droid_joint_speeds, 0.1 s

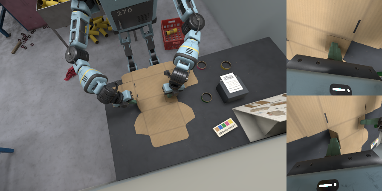R joints 86 26 -62 61 90 -77 26, 617 -145 868, 0 52 -85, 1 85 52, 0. L joints 90 10 -73 51 74 -78 38, 620 69 821, 0 -21 -98, -1 98 -21, 0. Torso joints 442. Base. Camera 985 -79 1692, -43 -1 -90, 25 96 -12

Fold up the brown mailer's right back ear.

[0.19, -0.40, -0.37, -0.15, -0.51, -0.09, 0.45, 1.00, 0.00, -0.01, 0.00, -0.02, 0.00, 0.00, -0.01, 1.00, 0.000, 0.000, 0.000, 0.00]
